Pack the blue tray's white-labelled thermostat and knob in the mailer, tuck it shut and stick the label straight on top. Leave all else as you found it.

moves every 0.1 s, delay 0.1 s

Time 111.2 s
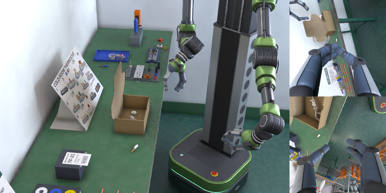C532 R538751669482595476587527541042t500470645i512529647m488529647e562733771 L591768589428543554526590464000t500503644i512495646m488495646e635698646

R529482485500489504500
R517489492
hold
hold
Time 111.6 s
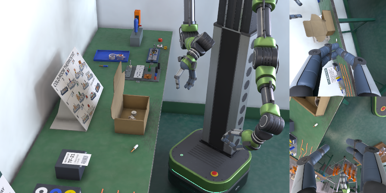C532 R549745663480594474579531552042t500470645i512529647m488529647e565732766 L591768589428543554526590464000t500503644i512495646m488495646e635698646

hold
R500499501
B500503495
B501508487
B503514476
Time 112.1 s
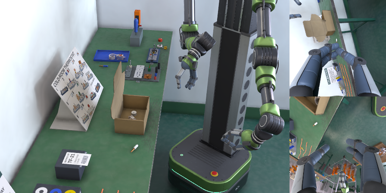C532 R549745663480594474579531553042t500470645i512529647m488529647e565732765 L590768589428543555526590464000t500503644i512495646m488495646e635698645

B504519467
B505525458
B506530449
B507535441
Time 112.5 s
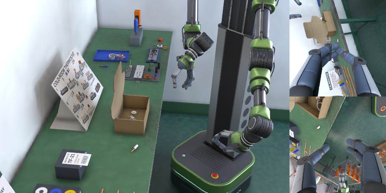C532 R544745663478595476584531545042t500470645i512529647m488529647e569732764 L578768586433543561522590462000t500503644i512495646m488495646e628697638

B508538434
B509541429
B511544424
B511546420
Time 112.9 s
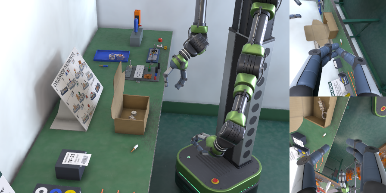C532 R534744665474594480591531529042t500470645i512529647m488529647e577732759 L553768583446543572515590458000t500503644i512495646m488495646e611697625

B511548417
B511548416
B512549416
B512548417
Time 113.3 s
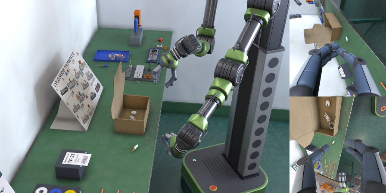C532 R521745670470595487595531507042t500470645i512529647m488529647e586732752 L520768586464543583504590456000t500503644i512495646m488495646e587697613

B511547419
B510545422
B510542427
B509539432
